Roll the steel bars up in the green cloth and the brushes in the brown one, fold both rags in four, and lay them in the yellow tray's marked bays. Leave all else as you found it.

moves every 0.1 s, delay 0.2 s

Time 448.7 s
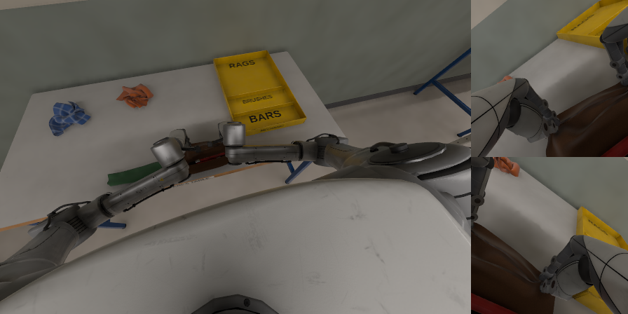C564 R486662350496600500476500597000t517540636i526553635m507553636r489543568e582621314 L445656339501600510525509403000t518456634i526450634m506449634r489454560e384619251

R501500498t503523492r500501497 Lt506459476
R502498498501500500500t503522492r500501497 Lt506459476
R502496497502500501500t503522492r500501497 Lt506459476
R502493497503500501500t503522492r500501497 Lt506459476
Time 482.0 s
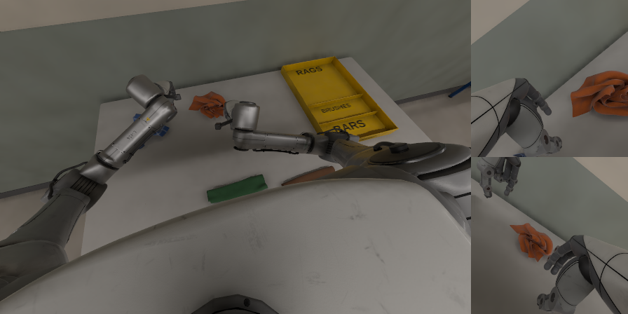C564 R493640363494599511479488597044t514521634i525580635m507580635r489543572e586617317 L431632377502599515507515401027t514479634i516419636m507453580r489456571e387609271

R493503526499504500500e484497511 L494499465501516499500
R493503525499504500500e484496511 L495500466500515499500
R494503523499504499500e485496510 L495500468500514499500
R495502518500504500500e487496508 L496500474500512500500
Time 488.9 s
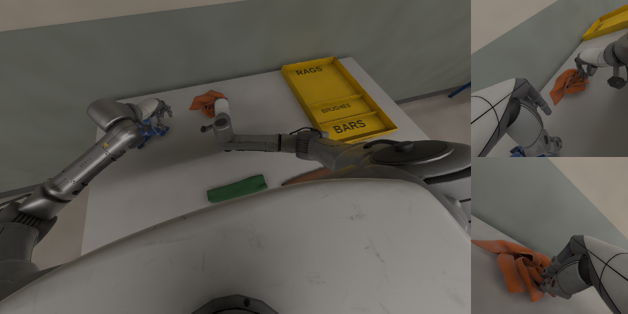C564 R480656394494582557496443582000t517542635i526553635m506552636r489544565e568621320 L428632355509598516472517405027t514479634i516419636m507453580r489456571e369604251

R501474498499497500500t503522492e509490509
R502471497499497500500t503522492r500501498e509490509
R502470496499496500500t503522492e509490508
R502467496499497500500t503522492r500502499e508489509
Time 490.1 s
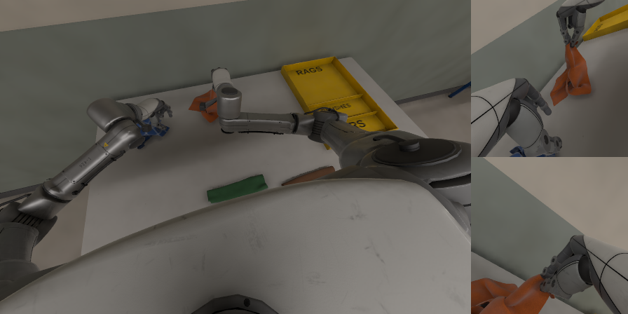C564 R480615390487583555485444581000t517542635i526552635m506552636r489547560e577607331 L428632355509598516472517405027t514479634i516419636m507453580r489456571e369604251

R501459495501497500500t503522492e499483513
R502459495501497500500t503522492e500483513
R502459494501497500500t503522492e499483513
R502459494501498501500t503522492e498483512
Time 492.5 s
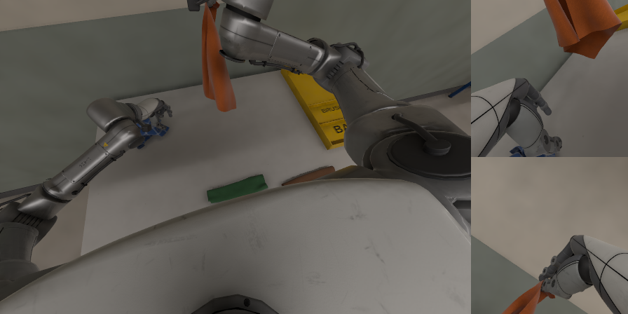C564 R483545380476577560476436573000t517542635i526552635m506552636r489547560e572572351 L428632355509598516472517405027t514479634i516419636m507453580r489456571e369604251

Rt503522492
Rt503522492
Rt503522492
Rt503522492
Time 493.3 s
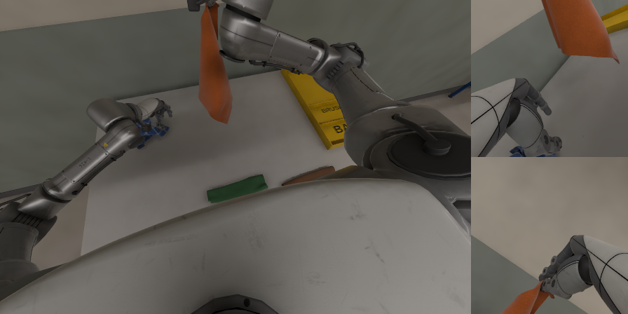C564 R483545380476577560476436573000t517542635i526552635m506552636r489547560e572572351 L428632355509598516472517405027t514479634i516419636m507453580r489456571e369604251

Rt503522492
Rt503522492
Rt503522492
Rt503522492
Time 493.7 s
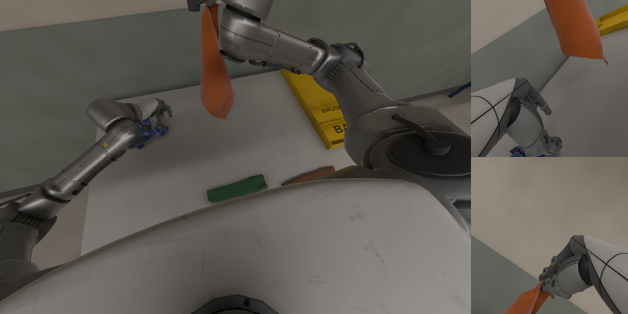C564 R483545380476577560476436573000t517542635i526552635m506552636r489547560e572572351 L428632355509598516472517405027t514479634i516419636m507453580r489456571e369604251

Rt503522492
Rt503522492
Rt503522492
Rt503522492
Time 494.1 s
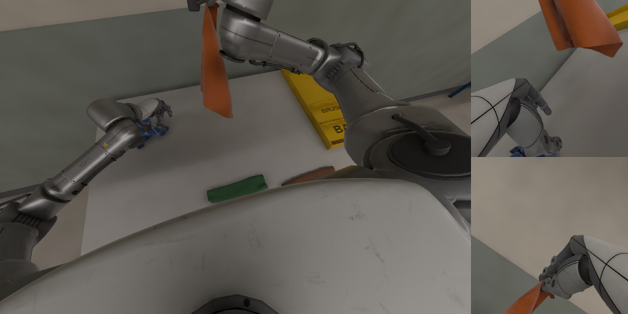C564 R483545380476577560476436573000t517542635i526552635m506552636r489547560e572572351 L428632355509598516472517405027t514479634i516419636m507453580r489456571e369604251

Rt503522492
Rt503522492
Rt503522492
Rt503522492
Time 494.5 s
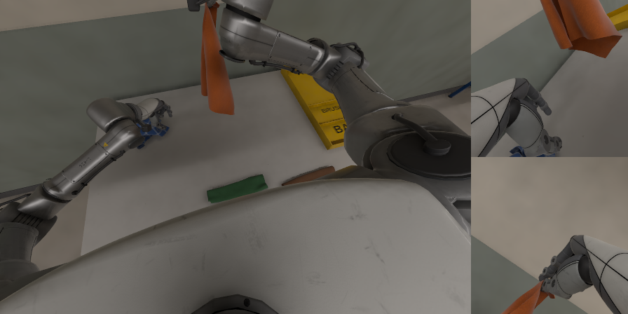C564 R483545380476577560476436573000t517542635i526552635m506552636r489547560e572572351 L428632355509598516472517405027t514479634i516419636m507453580r489456571e369604251

Rt503522492
Rt503522492
Rt503522492
Rt503522492
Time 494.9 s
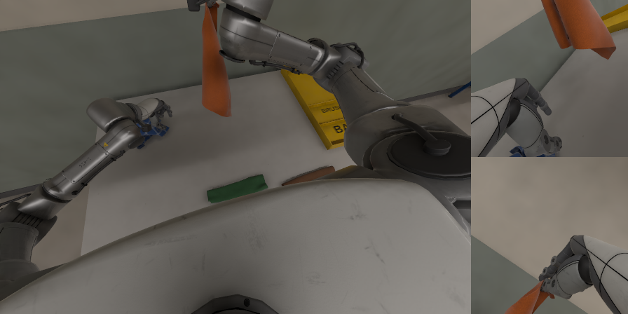C564 R483545380476577560476436573000t517542635i526552635m506552636r489547560e572572351 L428632355509598516472517405027t514479634i516419636m507453580r489456571e369604251

Rt503522492
Rt503522492
Rt503522492
Rt503522492
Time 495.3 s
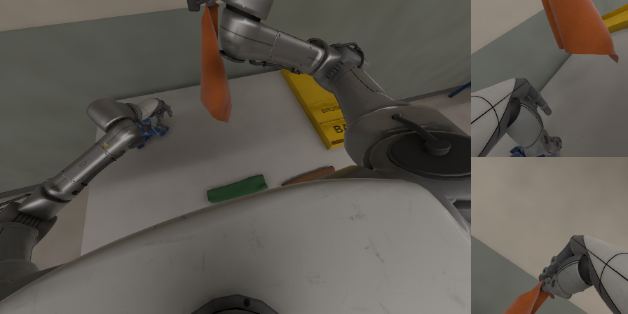C564 R483545380476577560476436573000t517542635i526552635m506552636r489547560e572572351 L428632355509598516472517405027t514479634i516419636m507453580r489456571e369604251

Rt503522492
Rt503522492
Rt503522492
Rt503522492
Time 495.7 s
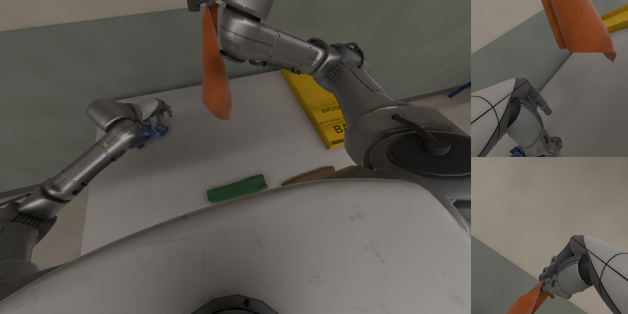C564 R483545380476577560476436573000t517542635i526552635m506552636r489547560e572572351 L428632355509598516472517405027t514479634i516419636m507453580r489456571e369604251

Rt503522492
Rt503522492
Rt503522492
Rt503522492
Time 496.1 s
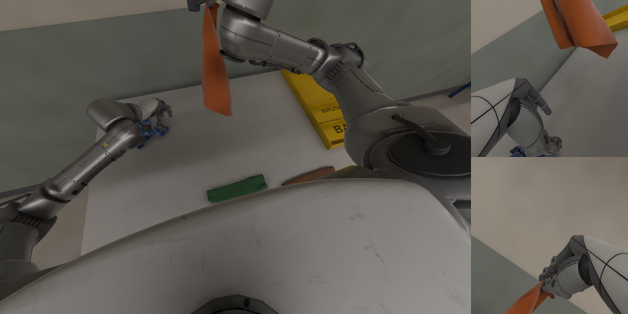C564 R483545380476577560476436573000t517542635i526552635m506552636r489547560e572572351 L428632355509598516472517405027t514479634i516419636m507453580r489456571e369604251

Rt503522492
Rt503522492
Rt503522492
Rt503522492
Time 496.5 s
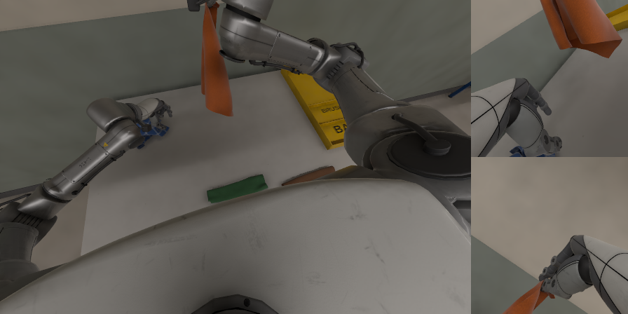C564 R483545380476577560476436573000t517542635i526552635m506552636r489547560e572572351 L428632355509598516472517405027t514479634i516419636m507453580r489456571e369604251

Rt503522492
Rt503522492
Rt503522492
Rt503522492
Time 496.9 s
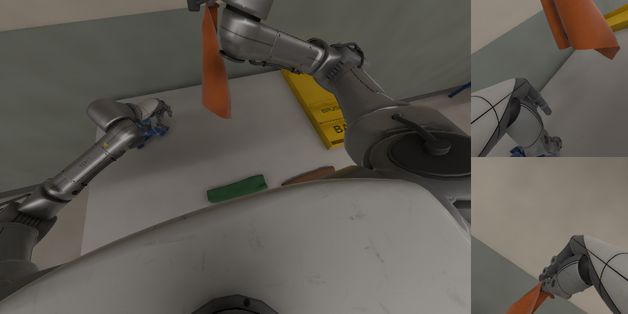C564 R483545380476577560476436573000t517542635i526552635m506552636r489547560e572572351 L428632355509598516472517405027t514479634i516419636m507453580r489456571e369604251

Rt503522492
Rt503522492
Rt503522492
Rt503522492
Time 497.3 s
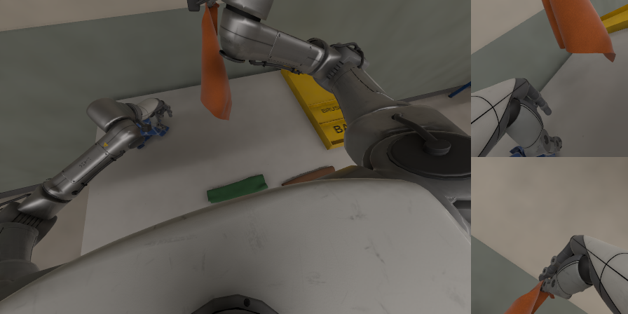C564 R483545380476577560476436573000t517542635i526552635m506552636r489547560e572572351 L428632355509598516472517405027t514479634i516419636m507453580r489456571e369604251

Rt503522492
Rt503522492
Rt503522492
Rt503522492
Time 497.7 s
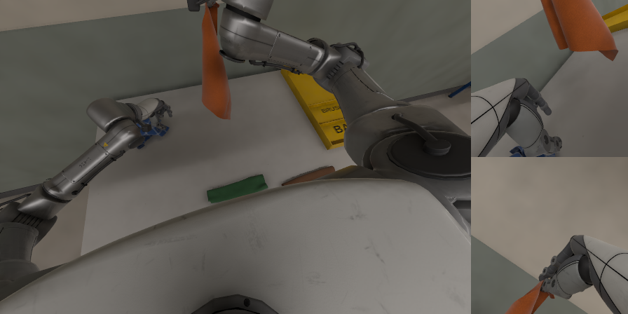C564 R483545380476577560476436573000t517542635i526552635m506552636r489547560e572572351 L428632355509598516472517405027t514479634i516419636m507453580r489456571e369604251

Rt503522492
Rt503522492
Rt503522492
Rt503522492
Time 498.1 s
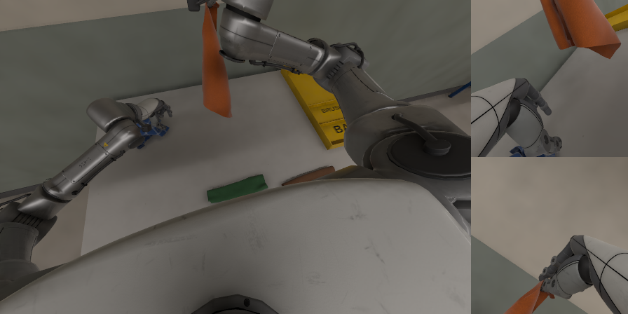C564 R483545380476577560476436573000t517542635i526552635m506552636r489547560e572572351 L428632355509598516472517405027t514479634i516419636m507453580r489456571e369604251

Rt503522492
Rt503522492
Rt503522492
Rt503522492
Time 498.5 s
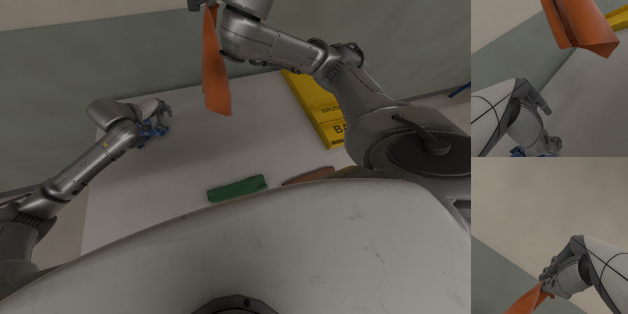C564 R483545380476577560476436573000t517542635i526552635m506552636r489547560e572572351 L428632355509598516472517405027t514479634i516419636m507453580r489456571e369604251

Rt503522492
Rt503522492
Rt503522492
Rt503522492
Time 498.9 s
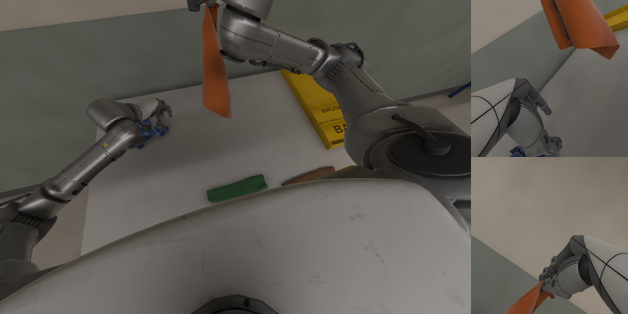C564 R483545380476577560476436573000t517542635i526552635m506552636r489547560e572572351 L428632355509598516472517405027t514479634i516419636m507453580r489456571e369604251

Rt503522492
Rt503522492
Rt503522492
Rt503522492
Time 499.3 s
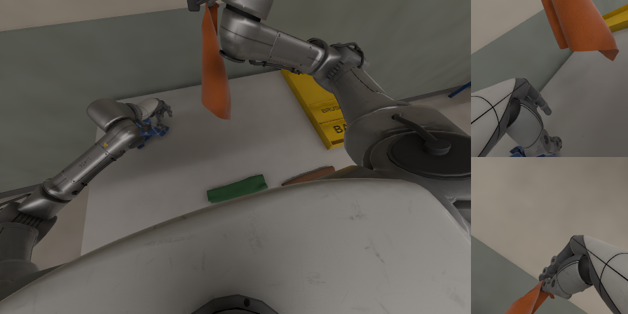C564 R483545380476577560476436573000t517542635i526552635m506552636r489547560e572572351 L428632355509598516472517405027t514479634i516419636m507453580r489456571e369604251

Rt503522492
Rt503522492
Rt503522492
Rt503522492
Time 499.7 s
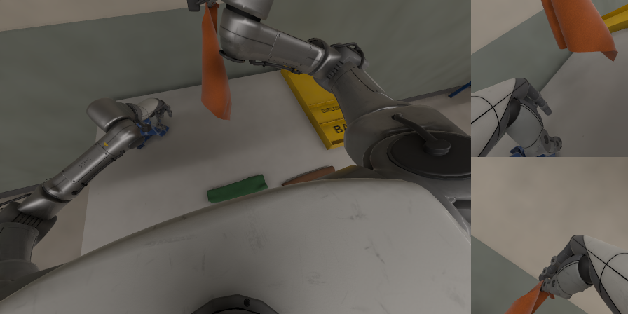C564 R483545380476577560476436573000t517542635i526552635m506552636r489547560e572572351 L428632355509598516472517405027t514479634i516419636m507453580r489456571e369604251

Rt503522492
Rt503522492
Rt503522492
Rt503522492
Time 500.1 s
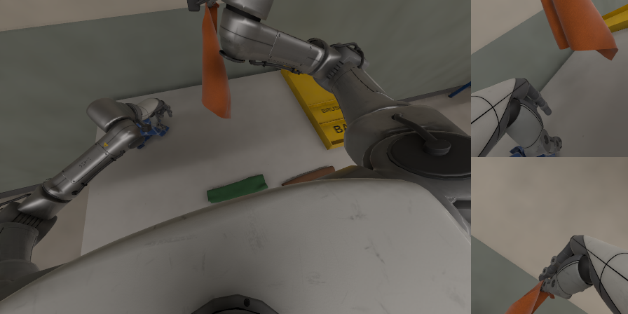C564 R483545380476577560476436573000t517542635i526552635m506552636r489547560e572572351 L428632355509598516472517405027t514479634i516419636m507453580r489456571e369604251

Rt503522492
Rt503522492
Rt503522492
Rt503522492
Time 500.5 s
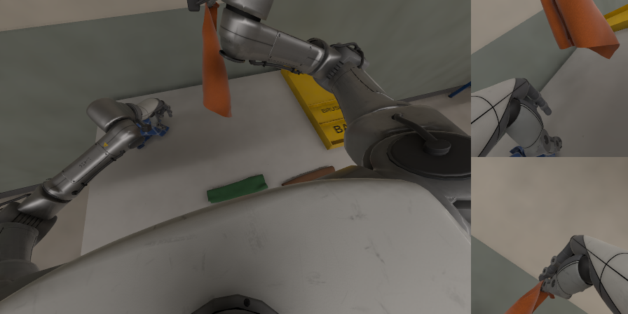C564 R483545380476577560476436573000t517542635i526552635m506552636r489547560e572572351 L428632355509598516472517405027t514479634i516419636m507453580r489456571e369604251

Rt503522492
Rt503522492
Rt503522492
Rt503522492 Lt500502500i500497500m500500502
Rt503522492 Lt498510501i501488501m499500516
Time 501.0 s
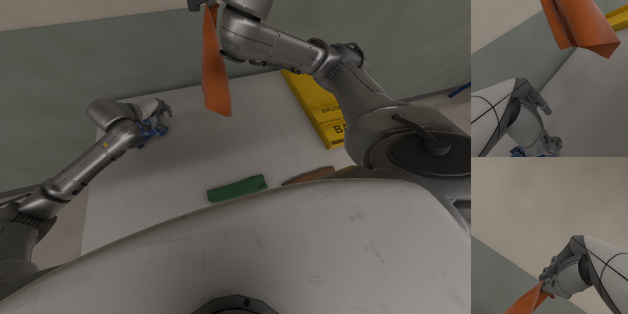C564 R483545380476577560476436573000t517542635i526552635m506552636r489547560e572572351 L428632355509598516472517405027t514479634i516419636m507453580r489456571e369604251

Rt503522492 Lt496521501i504478501m498483541
Rt503522492 Lt496526499i506474499m499453549
Rt503522492 Lt497522498i506483499m499437537
Rt503522492 Li506490498m502457516
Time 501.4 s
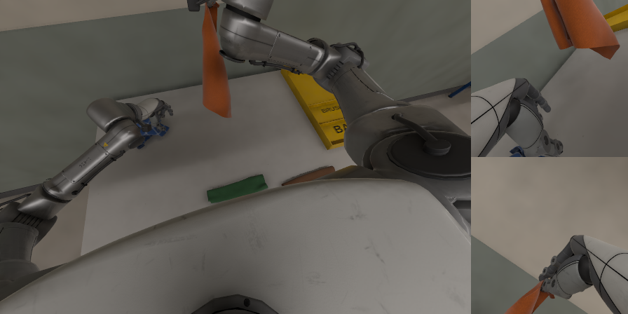C564 R483545380476577560476436573000t517542635i526552635m506552636r489547560e572572351 L428632355509598516472517405052t511493636i518402637m505448610r489456571e369604251

Rt503522492 Lm502475502
Rt503522492 Lm501491499
Rt503522492
Rt503522492 Lt501496501i500499500m500501500
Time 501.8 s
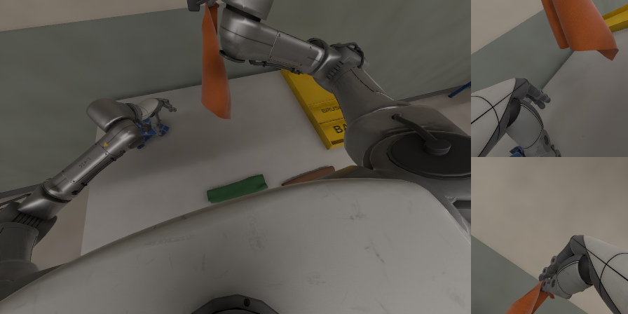C564 R483545380476577560476436573000t517542635i526552635m506552636r489547560e572572351 L428632355509598516472517405103t509510633i525389635m507392636r489456571e369604251

Rt503522492 L501499500500499498500t501493501i500503500m500506500
Rt503522492 L501497502499499496500t502490501i500507500m500510500
Rt503522492 L501496503499498492500t502490500i500509500m500511500
Rt503522492 L501495505498498489500t502490500i500510500m500511500
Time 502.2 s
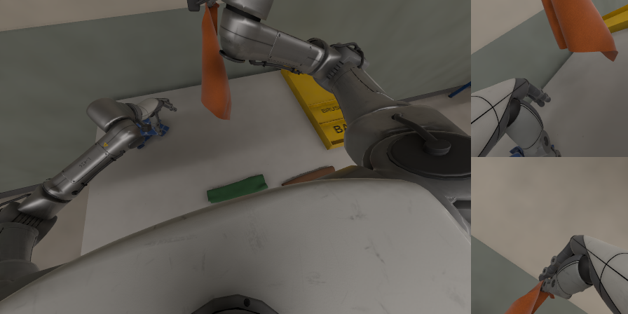C564 R483545380476577560476436573000t517542635i526552635m506552636r489547560e572572351 L428632355510598515473518405097t509505634i525391636m507392635r489456571e369604251

Rt503522492 L502495505497497486500t502490500i500510500m500511500
Rt503522492 L502493506497497485500t502490500i500511500m500511500e499497501
Rt503522492 L502494506498497485500t502489500i500511500m500511500e499498501
Rt503522492 L501494506498497485500t501491500i500510500m500505500e501500501
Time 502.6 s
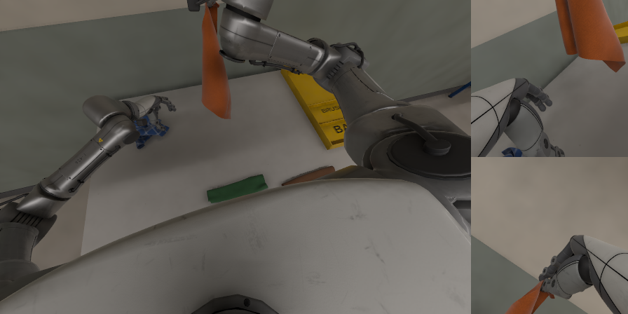C564 R483545380476577560476436573000t517542635i526552635m506552636r489547560e572572351 L429630358526596513480518404071t512492634i525404636m507406635r489456571e369603251

Rt503522492 L502494506497497485500t500497500i500504500m500505500e502503501
Rt503522492 L502494506497496485500t500498500i500504500e503503502
Rt503522492 L503494506498496485500t500498500i500502500
Rt503522492 L502495506498497485500t500501500i500501500
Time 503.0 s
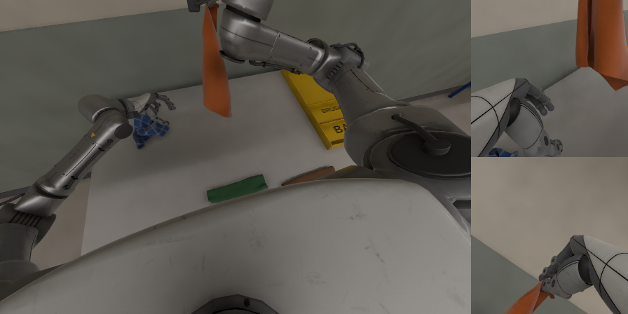C564 R483545380476577560476436573000t517542635i526552635m506552636r489547560e572572351 L431627361546588510488518402053t513483634i525414636m507415635r489456571e369604251

Rt503522492 L502495506498497485500t500499500i500501500m500501500
Rt503522492 L502494506497497485500m501500500
Rt503522492 L503494506497497485500
Rt503522492 L503495506497497485500
